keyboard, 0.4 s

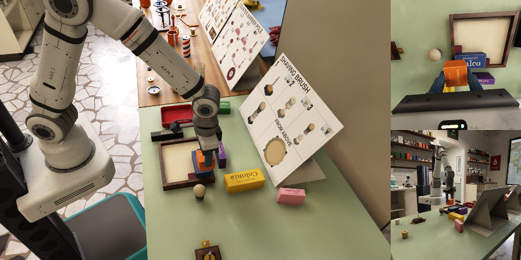R 27 671 551, 1 100 -1, -23 1 97, 48. Base. Camera 1565, -1 71 71, 100 1 0

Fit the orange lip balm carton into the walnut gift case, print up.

> a75 f27 w47 e2 x9
